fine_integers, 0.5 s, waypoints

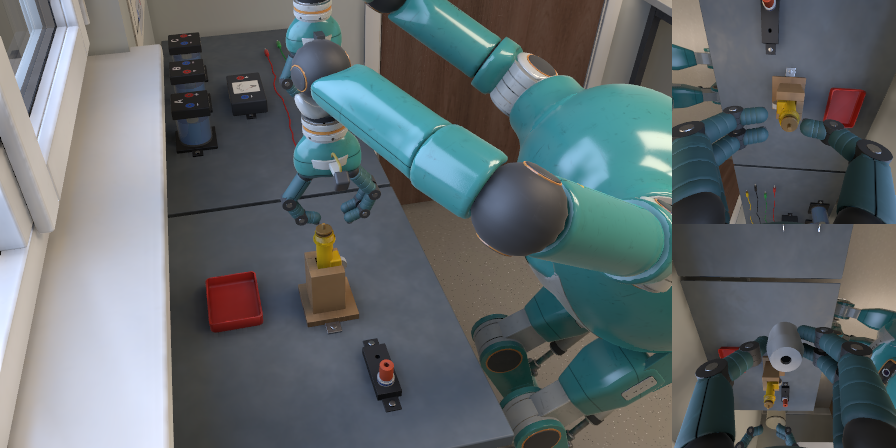R 507 -168 250, 0 0 -100, -99 -15 0, 28, tips 0 -23 145, 12 22 146, -12 22 147. L 515 100 197, -4 0 -100, 100 8 -4, 31, tips 0 25 130, 12 -23 130, -12 -23 130. Base. Camera 598 830 779, -9 -77 -63, -99 13 -2
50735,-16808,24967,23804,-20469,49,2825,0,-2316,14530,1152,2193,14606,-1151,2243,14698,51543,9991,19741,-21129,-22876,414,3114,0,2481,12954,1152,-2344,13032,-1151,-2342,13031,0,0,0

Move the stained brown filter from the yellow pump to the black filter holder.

50738,-16799,24989,23811,-20474,43,1296,0,-819,14029,1152,1085,14323,-1151,935,14291,52503,7385,16782,-21221,-22974,382,3078,0,2558,13001,1151,-2298,13073,-1152,-2297,13072,1,-2,0
